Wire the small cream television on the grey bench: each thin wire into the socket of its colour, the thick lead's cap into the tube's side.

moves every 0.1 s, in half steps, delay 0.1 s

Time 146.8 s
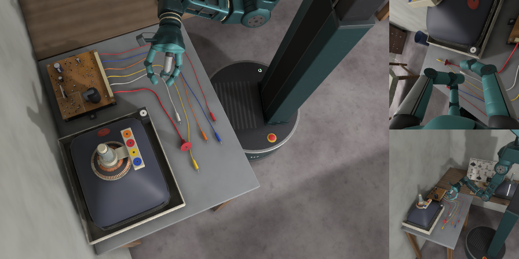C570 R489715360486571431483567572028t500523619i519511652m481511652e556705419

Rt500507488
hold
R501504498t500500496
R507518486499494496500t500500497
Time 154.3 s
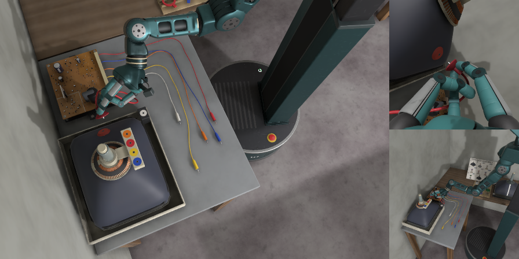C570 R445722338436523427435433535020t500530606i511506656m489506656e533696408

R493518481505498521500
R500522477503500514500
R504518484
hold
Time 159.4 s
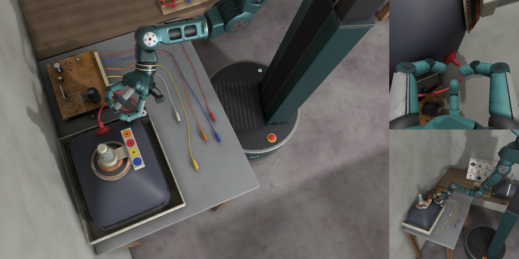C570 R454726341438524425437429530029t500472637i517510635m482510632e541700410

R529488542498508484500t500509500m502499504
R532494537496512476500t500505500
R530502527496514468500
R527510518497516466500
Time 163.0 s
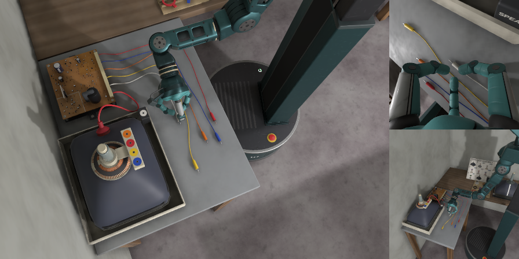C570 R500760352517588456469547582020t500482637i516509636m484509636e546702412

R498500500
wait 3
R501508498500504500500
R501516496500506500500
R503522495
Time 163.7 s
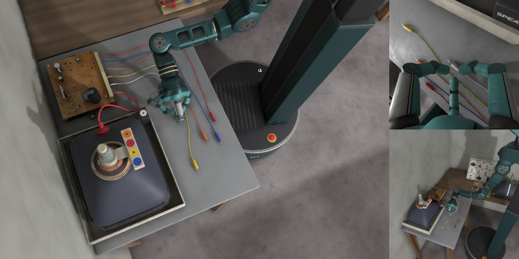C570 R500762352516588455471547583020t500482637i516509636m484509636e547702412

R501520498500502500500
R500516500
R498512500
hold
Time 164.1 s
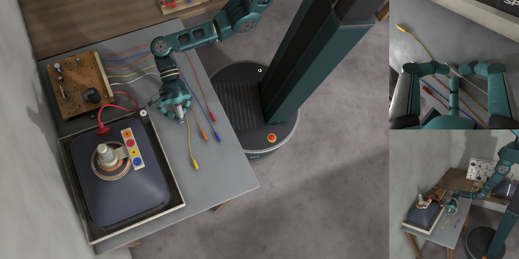C570 R500765351516588455472547583020t500482637i516509636m484509636e546702412

R500502500
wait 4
R502502500
hold
hold
Rt500505500i496498500m504498500
hold
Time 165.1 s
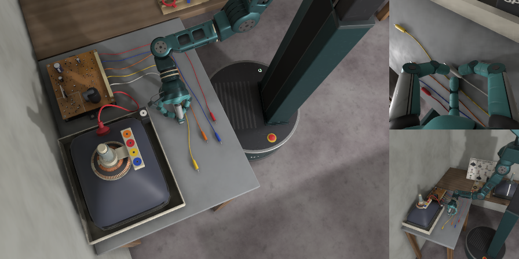C570 R500765351515588455472547583018t500483637i515509636m485509636e546702412

Rt500505500i496498500m504498500
R500502500t500505500i496498500m504498500
Rt500505500i496498500m504498500
Ri500500499m499500500
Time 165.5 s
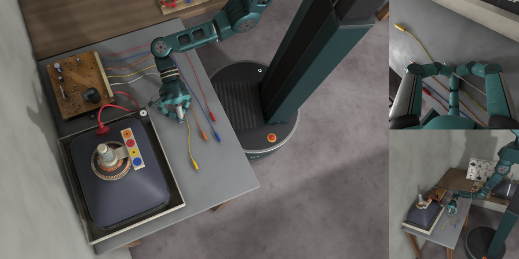C570 R500765351516588455472547583009t500489637i512507638m488507637e546702412

Rt500505500i500500499m500500499
Rt500505500
Rt500505500
Rt500505500
Rt500504500
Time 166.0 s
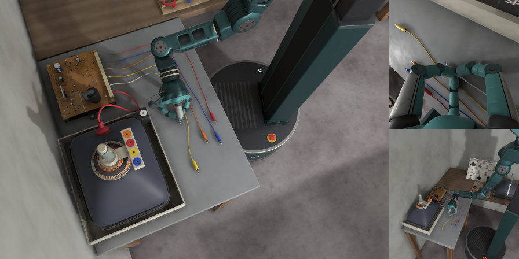C570 R500765351515588455471548583006t500494636i512507637m488507637e546702412

Rt500504501
Rt500501499i496498497m504498497
Rt500505496i489494492m511494492
Rt500510492i483490486m517490486
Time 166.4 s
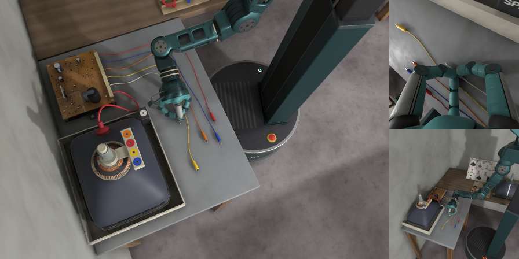C570 R500765351515588455471548583003t500498633i512507636m488507636e546702412

Rt500510492i482489485m518489485
hold
hold
Rt500513490i488493492m512493492
Rt500513490
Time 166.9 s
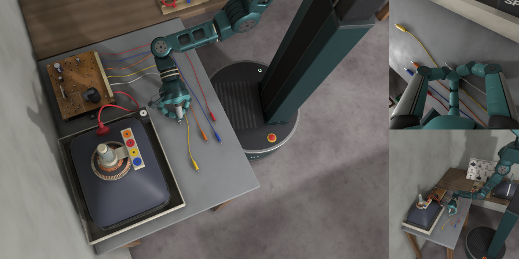C570 R500765351515588455471547583004t500503630i512507636m488507636e546702412

Rt500513490
Rt500512489
Rt500511489
Rt500511488i492495495m508495495
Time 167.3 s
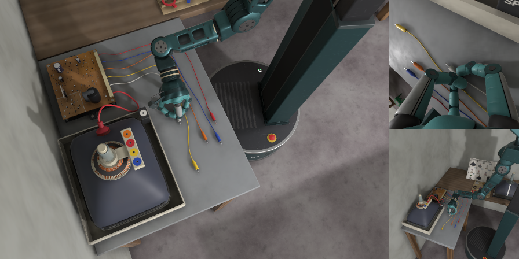C570 R500765351515588455471547583017t500523614i512507636m488507636e546702412

hold
hold
hold
R500510500504500501500
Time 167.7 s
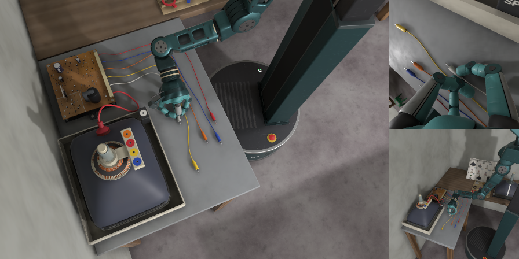C570 R500765351515588455471547583022t500529607i512507636m488507636e546702412

R500512500511500503500
R500510500511500503500t500499497
R500510500509500504500
hold
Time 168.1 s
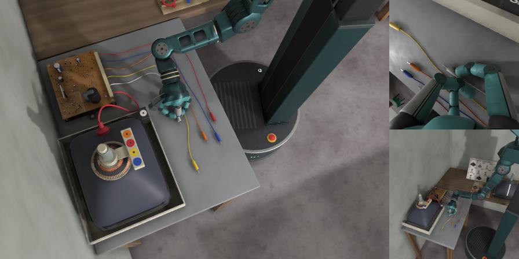C570 R500766351513591461470541586019t500529604i510506636m489506636e547702411

Ri495497497
hold
Rt500500501m505497497
R500506500
R500488500
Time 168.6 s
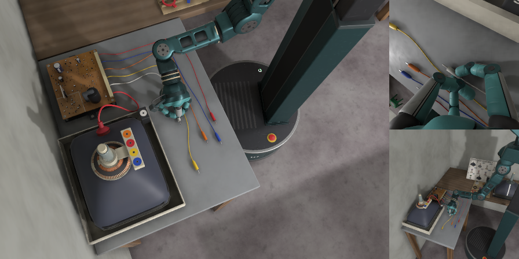C570 R500766351513592462470540587019t500529604i510506636m489506636e547702411

R498468500500498502500
R496452499501494510500t500500499
R496450501501488518500t500500498
R494460501502482524500
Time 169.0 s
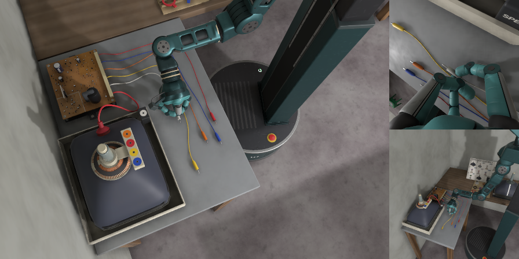C570 R500759351510592463466538586019t500529604i511506636m489506636e550703412

R490474501504478530500
R489484499502478532500t500500501
R489490499502476531500
R487492499502476531500
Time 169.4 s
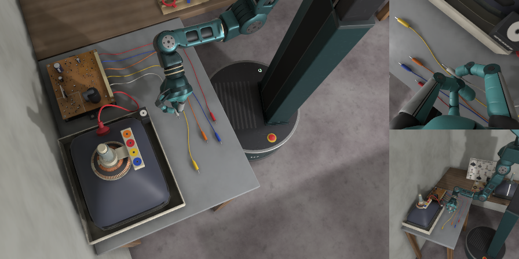C570 R497754352495593465447527580019t500529603i511506636m489506636e552704412

R487490497502476532500
R489490497504478532500
R489490497504478530500
R489490497504476530500
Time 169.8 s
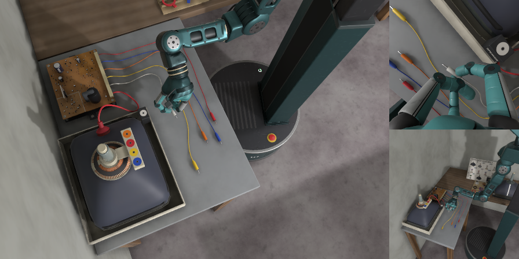C570 R494752351478591464428509568019t500529604i511506636m489506636e554704412

R489488497504476530500
R487486497504476532500
R487486497504478532500
R487484497506478531500
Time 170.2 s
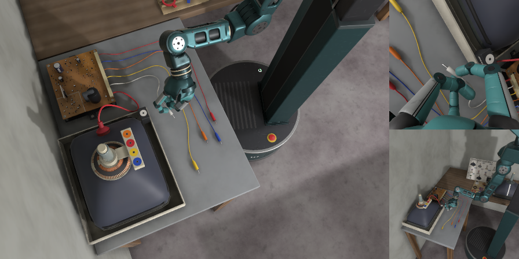C570 R491749350464585462417490555019t500529604i511506636m489506636e556705412

R486484495506476531500
R487486497505476530500
R485486498505478530500
R485484500506478531500
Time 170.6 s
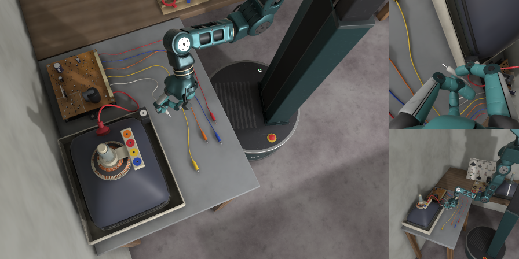C570 R488746349453578458414470540019t500529604i511506636m489506636e557705412

R485484498506476531500
R485486498508476531500
R485486498507476529500
R485486500507476529500
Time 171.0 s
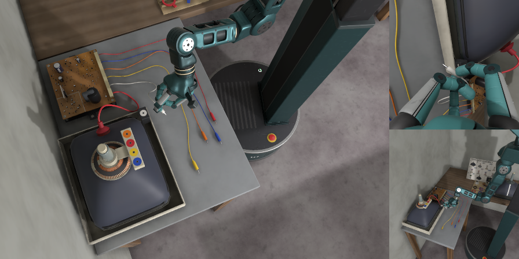C570 R485742349444568453417449523019t500529604i511506636m489506636e558705412

R485486500507476529500
R485486500508476531500
R483486498508476531500
R483486498507476529500
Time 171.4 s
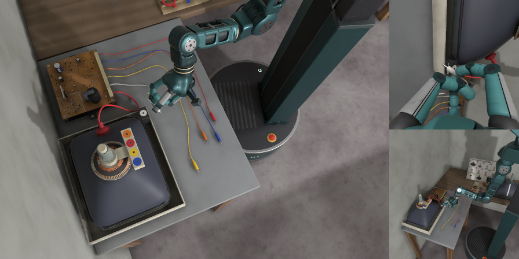C570 R482739349440560447426433508019t500529604i511506636m489506636e560706413

R483484496507476529500
R483484496507476529500
R481484497507476529500
R481484499507476529500
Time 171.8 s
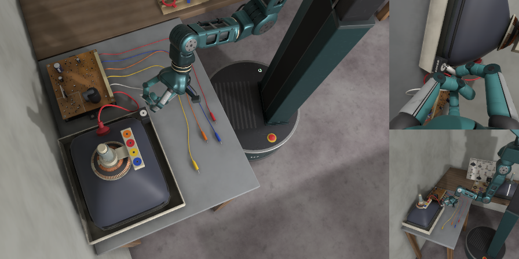C570 R478736348439550439442419492019t500529604i511506636m489506636e560706413

R483484498507476529500
R483486498509476529500
R483488498509476529500
R483496498509478527500
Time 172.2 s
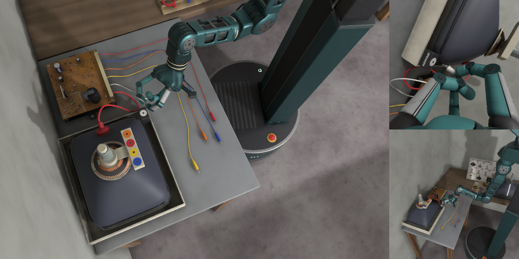C570 R474733347441541431462410479019t500529604i511506636m489506636e559706413

R487504499508482523500
R492516500506488517500
R496526501502492510500
R498522500501496504500
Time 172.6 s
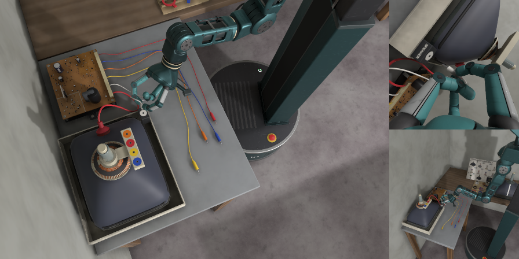C570 R472734347444536426479407470019t500529604i511506636m489506636e559706414

hold
hold
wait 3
R500498500
hold
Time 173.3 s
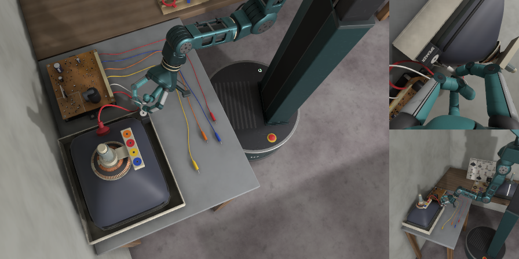C570 R472736347444536425480407470019t500529604i511506636m489506636e559706414

hold
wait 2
R499510502496500499500
R499520502494502500500
R501526504494502500500
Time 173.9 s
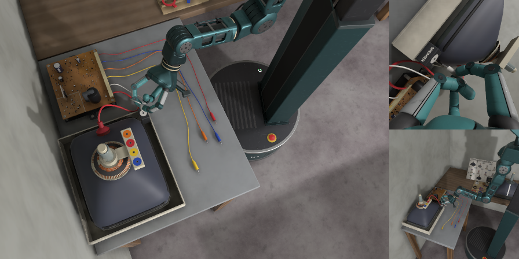C570 R472737347444535425479406472019t500529604i511506636m489506636e560706414

R500520502
R500516502
R500512500
R500508500
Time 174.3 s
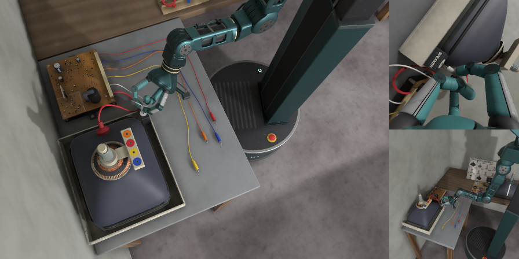C570 R472741347444533424479406474019t500529604i511506636m489506636e560706414

R500504500
hold
hold
Rt500477530i492496495m508496495
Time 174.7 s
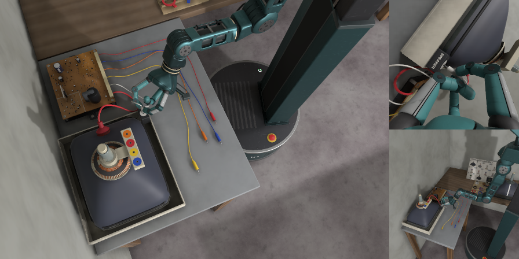C570 R472742347443533424480406474019t500529604i511506636m489506636e560706414

Rt500478530i482489484m518489484
Rt500489518i473484470m527484470
Rt500506493i471483464m529483465
Rt500507492i470483463m529483464
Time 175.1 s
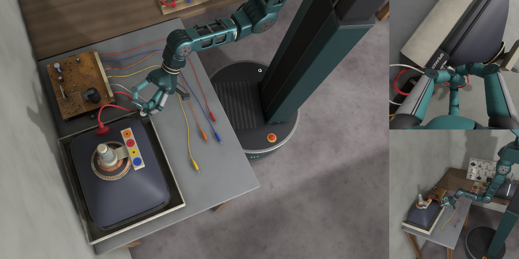C570 R471742347443533424480406474010t500518622i509505635m490506635e560706414

Rm529483464
Rt500500501i471483465m529483466
R502506500i471483466
R500508498
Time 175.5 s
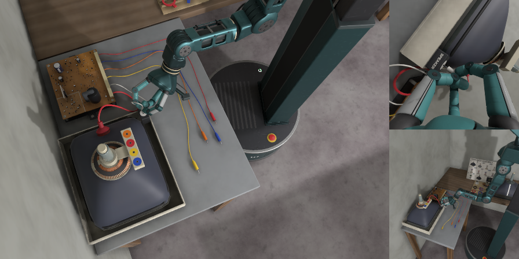C570 R471742347443533424480406474011t500520620i509505635m490506635e560706414

R500512500t500500501
R500516502t500500499
R502524501
R502524501
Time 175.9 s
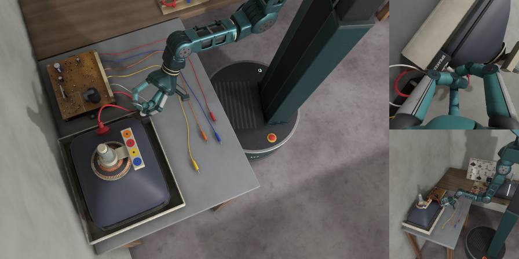C570 R471743346443532424480405475011t500519620i509505635m490506635e560706414

R505528503
R505532505t500500501
R505536503
R503530503
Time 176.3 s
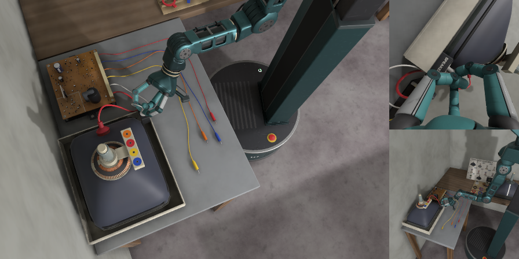C570 R471744346443531424481405475011t500519621i509505635m491505635e560706414

R505530505
hold
R505530505
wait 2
R503518503503500497500
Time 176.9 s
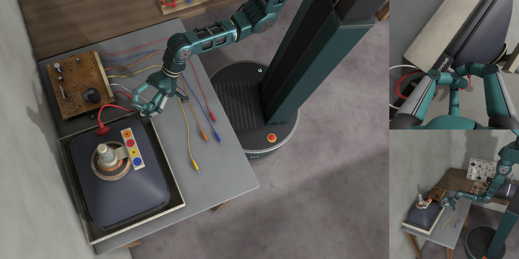C570 R471745346443531424481405475011t500519621i509505635m491505635e559706414

R502504501500500500500
R502500500t500500499
hold
hold
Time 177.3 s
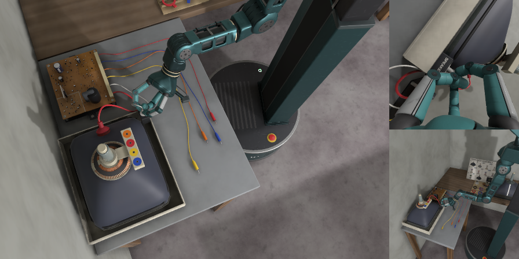C570 R471744346443531424481405475011t500519620i509505635m491505635e560706414

R503502503t500498502i472484469m527484469
R504500507t500487508i481489482m518489482
R510500514t500471514i497498496m503498496
R515498519t500468514i506504501m494503501
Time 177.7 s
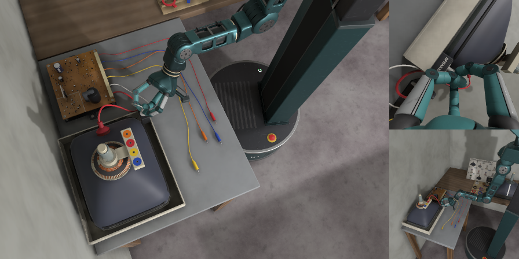C570 R472744347443531424481405475005t500510624i510506636m490506636e561706415

R520496528t500471513i507504501m494504501
R523494533t500474510i506503500m495503499
R527490532497504497500t500492502i503502500m497502500
R531490531498506490500t500499500m499500500
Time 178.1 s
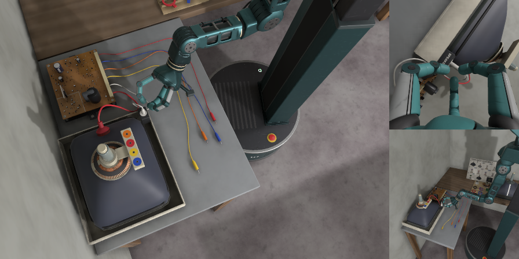C570 R476743353442531425480405476024t500478638i517510637m483510636e567707418

R533496523496510483500t500504499i499500500
R528502511494514475500
R524508498493518471500
R520510491494520469500
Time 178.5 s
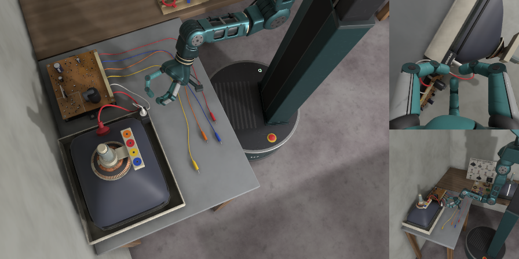C570 R483743356441539430460410483020t500482637i516509636m484509636e571707420

R517512487495522466500
R517512485495522466500
R519514485494522469500
R521514484494520469500
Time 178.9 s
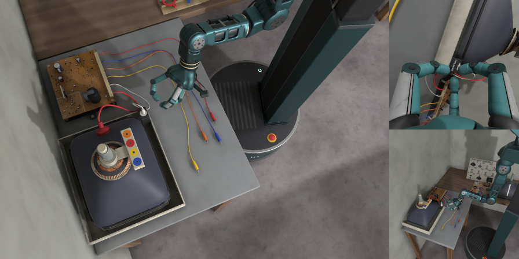C570 R486746354441550437440420493020t500482637i516509636m484509636e569707418

R521512486496522468500
R521510486496522468500
R523510486496522468500
R523508486494522467500
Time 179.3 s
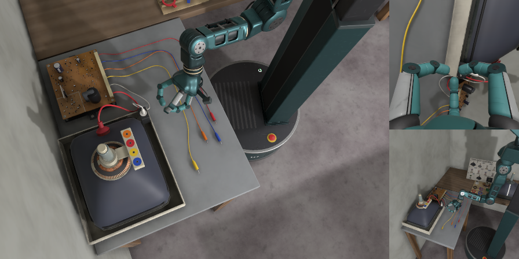C570 R492749351445563445422438508020t500482637i516509636m484509636e567707417

R525506485494522467500
R525506485494522469500
R525508485494522469500
R525508485495520466500
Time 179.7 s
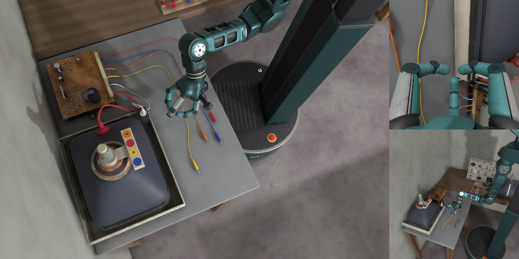C570 R496750348451571450413455522020t500482637i516509636m484509636e565707416

R525506485495520466500
R525504483496520468500
R525504485495520466500
R524504488497520466500
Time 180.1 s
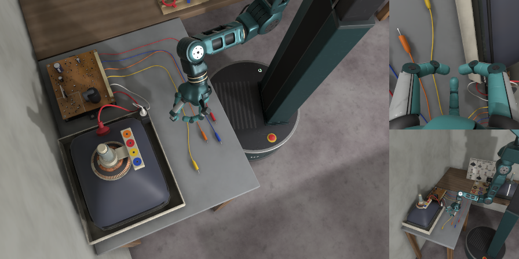C570 R502752345462581455409478536020t500482637i516509636m484509636e563706414

R522504488497520466500
R524504488497520466500
R524502488497520466500
R524500488500520467500
